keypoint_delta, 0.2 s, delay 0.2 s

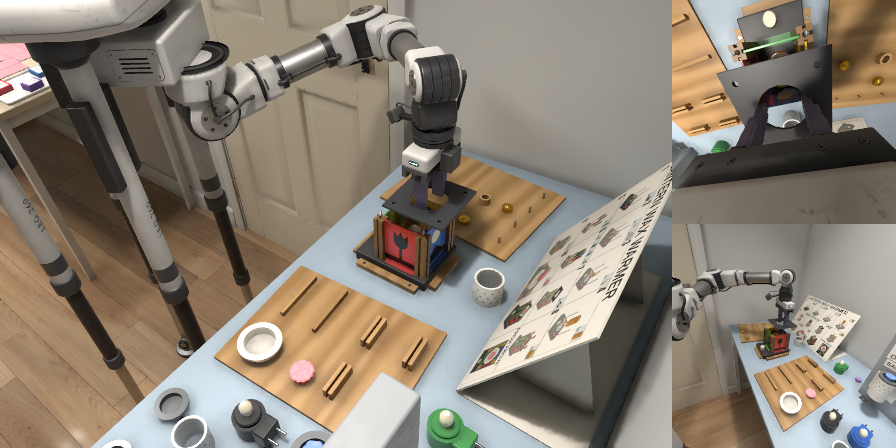R 117 582 706, 0 100 0, 62 0 78, 48. Base. Camera 754, -6 66 75, 100 8 0

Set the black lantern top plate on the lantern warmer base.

R499504500496499495505499506 B500500500
